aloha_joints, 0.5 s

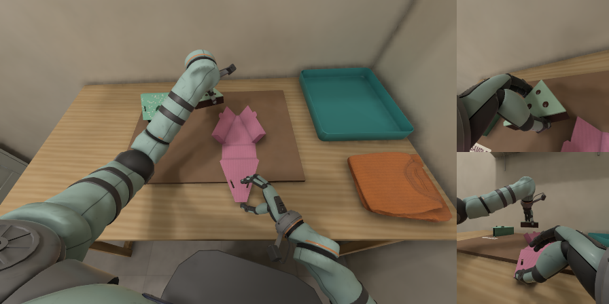R joints 4 22 -44 126 18 -30 56, 339 55 52, 12 83 -54, 88 17 45, 50, tips 13 8 104, 18 70 105, 4 70 105. L joints 50 25 -13 90 44 -123 117, 634 255 100, 21 -15 -97, -59 -80 0, 47, tips 13 -7 104, 18 -69 105, 4 -64 105. Torso joints 215. Camera 151 23 525, 53 19 -82, 28 -96 -5
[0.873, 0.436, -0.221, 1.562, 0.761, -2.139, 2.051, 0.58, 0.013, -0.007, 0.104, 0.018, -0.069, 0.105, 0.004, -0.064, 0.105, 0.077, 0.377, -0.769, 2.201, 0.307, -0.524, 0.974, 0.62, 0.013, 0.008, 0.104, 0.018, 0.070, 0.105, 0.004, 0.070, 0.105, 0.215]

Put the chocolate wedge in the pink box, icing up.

[0.818, 0.535, -0.242, 1.662, 0.905, -1.929, 1.707, 0.40, 0.014, -0.017, 0.104, 0.018, -0.061, 0.105, 0.004, -0.060, 0.104, 0.077, 0.377, -0.768, 2.201, 0.307, -0.524, 0.974, 0.62, 0.013, 0.008, 0.104, 0.018, 0.071, 0.105, 0.004, 0.071, 0.105, 0.215]
